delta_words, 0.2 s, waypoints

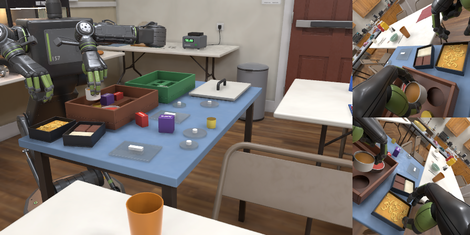R -439 287 1001, 4 100 -2, 91 -4 -41, 34, tips 15 22 124, 24 71 125, 6 71 125, -10 40 66, -22 39 59. L -306 301 1143, 1 100 0, -47 1 88, 45, tips 15 -16 124, 24 -76 126, 6 -76 125, -10 -42 56, -22 -41 51. Base. Camera 417, 0 34 94, 100 1 0

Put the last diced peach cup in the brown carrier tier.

R left 18 down 7 near 30 tipaway 0 close 1t500500500i500500500m500500500r500500500l500500499 L left 29 down 24 near 6 cw 2 close 15t502479496i499511498m500511497r500500500l501501501 B500500500
